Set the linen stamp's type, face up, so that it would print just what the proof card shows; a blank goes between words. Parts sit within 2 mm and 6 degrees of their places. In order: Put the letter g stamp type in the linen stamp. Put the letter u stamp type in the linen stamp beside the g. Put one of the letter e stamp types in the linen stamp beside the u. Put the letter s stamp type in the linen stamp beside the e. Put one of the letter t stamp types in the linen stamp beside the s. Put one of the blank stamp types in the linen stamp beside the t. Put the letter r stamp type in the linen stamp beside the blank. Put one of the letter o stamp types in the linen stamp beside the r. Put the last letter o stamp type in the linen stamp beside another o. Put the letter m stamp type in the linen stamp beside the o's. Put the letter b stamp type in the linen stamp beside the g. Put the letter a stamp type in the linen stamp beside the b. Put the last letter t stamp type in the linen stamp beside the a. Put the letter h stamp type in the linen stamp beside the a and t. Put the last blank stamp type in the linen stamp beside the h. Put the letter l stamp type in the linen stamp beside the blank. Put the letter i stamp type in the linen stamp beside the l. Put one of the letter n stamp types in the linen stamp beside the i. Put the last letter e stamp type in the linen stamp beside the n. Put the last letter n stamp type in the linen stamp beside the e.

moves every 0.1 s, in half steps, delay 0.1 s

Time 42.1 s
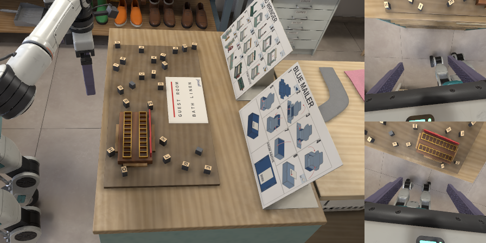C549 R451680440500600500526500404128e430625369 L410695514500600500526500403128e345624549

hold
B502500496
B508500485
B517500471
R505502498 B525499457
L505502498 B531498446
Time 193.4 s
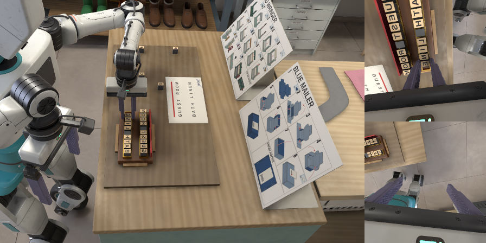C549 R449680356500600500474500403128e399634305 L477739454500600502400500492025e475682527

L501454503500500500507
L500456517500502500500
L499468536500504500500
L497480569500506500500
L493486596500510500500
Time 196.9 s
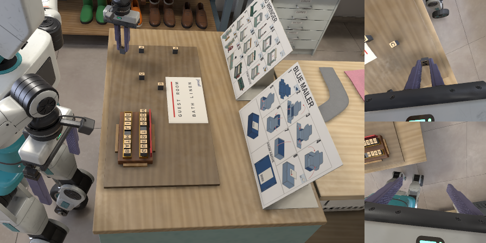C549 R449680356500600500474500403128e399634305 L465727533500600499403500523021e396675559

L523480412500490500500
L524488400499488502500
L524492393497486501500
L523496391498486499500
L518498391498488499500
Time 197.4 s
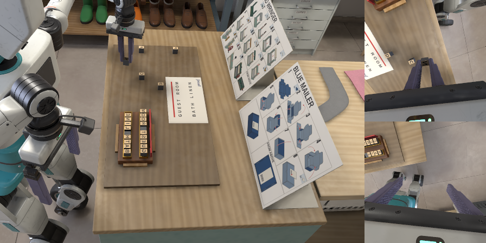C549 R449680356500600500474500403128e399634305 L471723506500600500401500512021e423675560

L516500391497488501500
L516500391497486501500
Re498500499 L515502390498486499500e619506441
L512506391498486499500
L509510394498486499500
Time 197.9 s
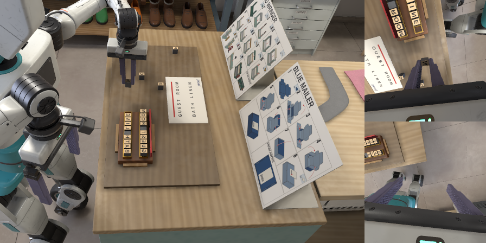C549 R449680356500600500474500403128e399634305 L476724476500600500400500500021e457677546

L506518401498488499500
L503528426498492499500
L501532453497494501500
L502520479
L500508494
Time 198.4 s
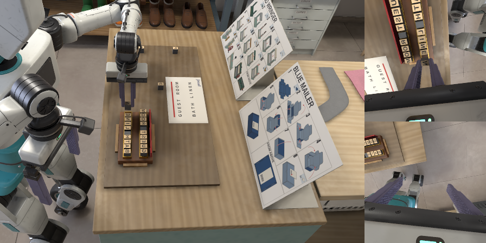C549 R449680356500600500474500403128e399634305 L477730459499600499400499492021e471680532

hold
hold
L501514503
L501528503
L500530500
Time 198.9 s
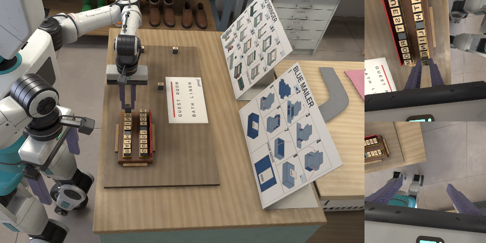C549 R449680356500600500474500403128e399634305 L477733459499600499400499492021e470681533

L500524500
L500520500
L500518500
L500510500
hold
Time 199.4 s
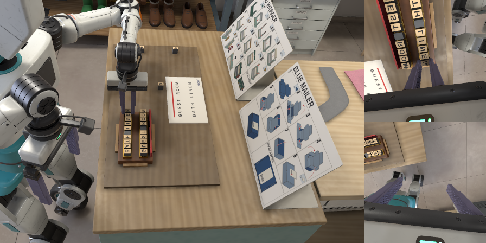C549 R449680356500600500474500403128e399634305 L477738459500600499400499493021e470683534

hold
L500500500500500500510
L500500500500500500504
hold
hold
hold
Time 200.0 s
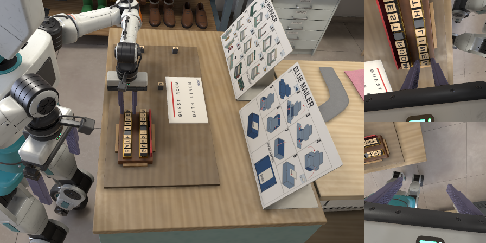C549 R449680356500600500474500403128e399634305 L477738459500600499400500493025e470683534

hold
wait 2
L500478500
L500450500500500500540
L504422495501500498540
Re500500500 L508406490500500500540e517444479
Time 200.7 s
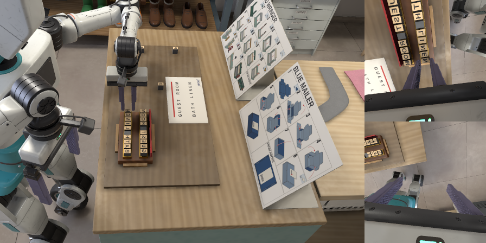C549 R449680356500600500474500403128e399634305 L477728459500600499400500492025e471680532

L513398483502500501540e516420476
L516398480502500501540e510412474
L514416482500500500535e504426474
L509442487500500500500e500450483
L507470494e500474489
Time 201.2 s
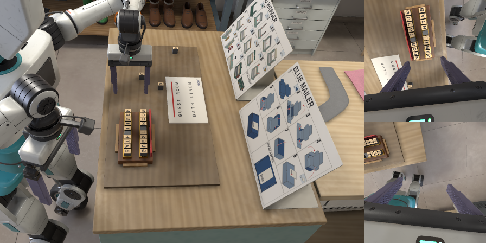C549 R449680356500600500474500403128e399634305 L480705454500600499400500492100e474660526

Le499490497
L501500498
hold
hold
hold
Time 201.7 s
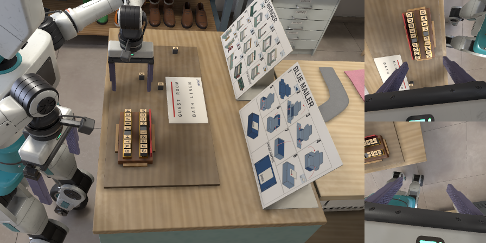C549 R449680356500600500474500403128e399634305 L481703454500600499400500492100e474659525

hold
hold
hold
hold
hold
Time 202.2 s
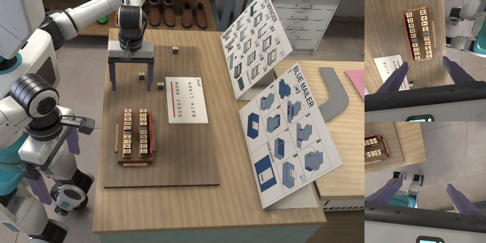C549 R449680356500600500474500403128e399634305 L481703454500600499400500492100e474659525

done
